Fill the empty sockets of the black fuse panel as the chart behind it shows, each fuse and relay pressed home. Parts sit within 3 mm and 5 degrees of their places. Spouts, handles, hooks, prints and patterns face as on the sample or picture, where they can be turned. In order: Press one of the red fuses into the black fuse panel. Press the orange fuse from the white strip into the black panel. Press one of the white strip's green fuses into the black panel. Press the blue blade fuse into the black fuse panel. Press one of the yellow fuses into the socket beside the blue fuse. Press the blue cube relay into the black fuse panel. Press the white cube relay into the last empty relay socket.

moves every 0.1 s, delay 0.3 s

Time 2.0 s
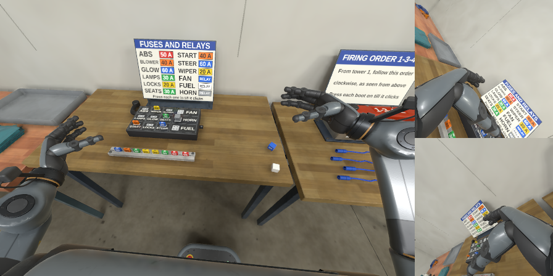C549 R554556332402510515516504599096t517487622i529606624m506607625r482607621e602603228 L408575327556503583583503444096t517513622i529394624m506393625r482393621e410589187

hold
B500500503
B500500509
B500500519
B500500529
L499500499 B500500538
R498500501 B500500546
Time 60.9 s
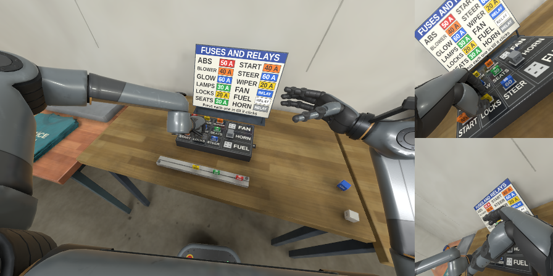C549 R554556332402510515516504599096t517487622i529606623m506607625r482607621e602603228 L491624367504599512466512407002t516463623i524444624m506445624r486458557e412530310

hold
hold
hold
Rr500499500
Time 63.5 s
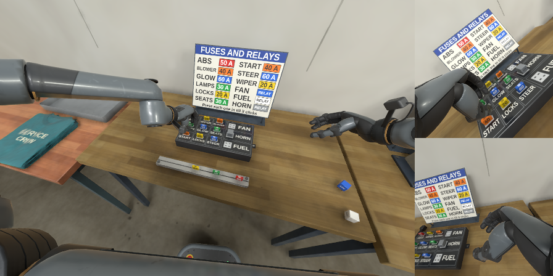C549 R588585334433570526550516585044t517516624i526576625m506577624r487540566e618580218 L481606366519596522453528416025t516474623i525433625m506432624r487460565e395522294

R538534476490508482500 L463477496513518487500
R536533476490508482500 L463478497512518487500
R536533475490508482500m500501500e498492487 L465482498511516489500
R535532476490508483500 L471484498510513491500
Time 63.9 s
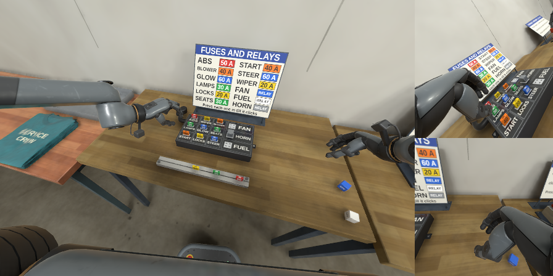C549 R604599325455587521563514577039t517520623i526575624m506575624r487540566e619573208 L467596365540586532442551437025t516474623i525433625m506432624r487460566e384520278

R531529478491507485500 L480488499507510493500
R527524481493506487500 L487492500504507495500
R519517486495504490500 L494496500502503497500
R512512490496503493500 L498498500501501499500
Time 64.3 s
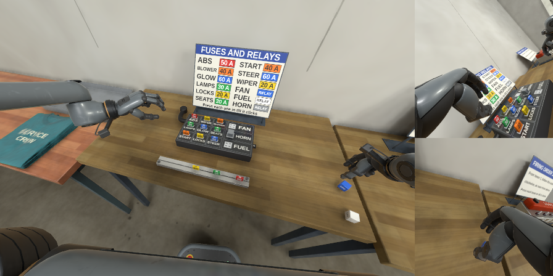C549 R621614314482598511574506567045t516516623i526577624m506577625r487540567e618569202 L453586363562570534440571463025t516474623i525433625m506432624r487460566e381522273

R506506495
hold
hold
R500500500
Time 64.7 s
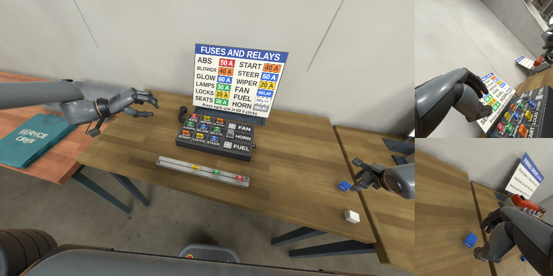C549 R632624306501600502580498560045t516516623i526577624m506578625r487540567e618566201 L448582363569564533442577473025t516474623i525433625m506432624r487460566e381523274

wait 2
R496512506t500505500i500496500m500495500
R494524512
R495523511t500505500i500496500m500495500e501512513
R496515506t500504500i500496500m500495500
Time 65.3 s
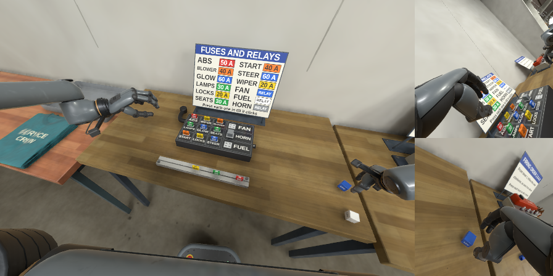C549 R633624306501600501580498560045t516516623i526577624m506578625r487540567e618566201 L448582363569564533442577473025t516474623i525433625m506432624r487460566e381523274

R498507502t500504500i500496500m500495500
Ri500496500m500495500
Rt500504500i500496500m500495500
Rt500504500i500496500m500495500
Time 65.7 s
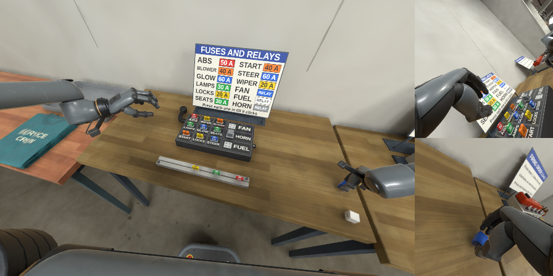C549 R630633309501600501580499560034t517521623i526572624m506572625r487540567e618570205 L448582363569564533442577472025t516474623i525433625m506432624r487460566e381523273

Rt500504500i500496500m500495500
Rt500499500i500496500m500500499
Rt501515496i500494498m500493497r500500499 L500500500
Rt503531489i499488496m500486494r500500497
